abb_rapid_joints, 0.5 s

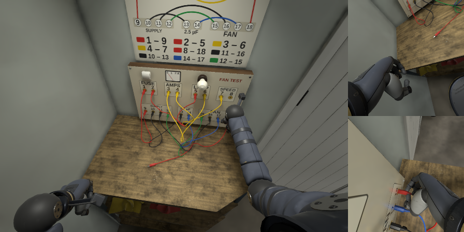R joints 19 18 10 81 -2 -81 126, 580 -468 88, 69 12 -72, -43 -73 -53, 0, tips 11 38 103, 19 55 108, 7 45 63, -10 42 56, -22 42 51. L joints -10 4 -6 139 0 -100 0, 356 195 160, -13 6 -99, -99 10 14, 7, tips 17 -31 106, 18 -63 108, 6 -43 74, -10 -41 66, -22 -39 59. Torso joints 814. Base. Head -18 46. Camera 122 -23 728, 67 -22 -71, -31 -95 0
T_ROB_R: MoveAbsJ [18.5,18.2,10.5,80.9,-2.2,-81.0,125.5], vmax, fine, tool0;
T_ROB_R: g_MoveTo 0.0;
T_ROB_R: Set_thumb [11.1,38.5,103.3];
T_ROB_R: Set_index [18.7,55.2,107.5];
T_ROB_R: Set_middle [6.5,45.0,62.6];
T_ROB_R: Set_ring [-9.9,42.1,56.2];
T_ROB_R: Set_little [-21.8,42.2,50.7];
T_ROB_L: MoveAbsJ [-9.7,3.9,-5.8,139.3,0.3,-100.4,0.4], vmax, fine, tool0;
T_ROB_L: g_MoveTo 6.7;
T_ROB_L: Set_thumb [17.0,-31.4,106.3];
T_ROB_L: Set_index [18.1,-63.0,108.2];
T_ROB_L: Set_middle [6.4,-43.2,74.2];
T_ROB_L: Set_ring [-9.7,-40.7,65.6];
T_ROB_L: Set_little [-21.6,-39.0,59.3];
Set_torso [814.5];
Set_base [0.0,0.0,0.0];
Set_head [-18.0,45.8];

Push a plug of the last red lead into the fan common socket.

T_ROB_R: MoveAbsJ [18.2,18.2,10.7,81.4,-2.1,-80.5,125.1], vmax, fine, tool0;
T_ROB_R: Set_thumb [17.9,44.5,101.1];
T_ROB_R: Set_index [20.7,47.2,102.6];
T_ROB_R: Set_middle [6.5,44.0,67.6];
T_ROB_R: Set_ring [-9.9,41.1,58.2];
T_ROB_R: Set_little [-20.8,40.2,52.7];
T_ROB_L: MoveAbsJ [-9.5,3.8,-5.9,139.0,0.2,-100.4,0.5], vmax, fine, tool0;
T_ROB_L: g_MoveTo 7.2;
T_ROB_L: Set_thumb [17.1,-31.4,106.4];
T_ROB_L: Set_index [18.1,-62.7,108.3];
T_ROB_L: Set_middle [6.4,-43.3,73.7];
T_ROB_L: Set_ring [-9.8,-40.8,65.4];
T_ROB_L: Set_little [-21.1,-38.9,58.9];
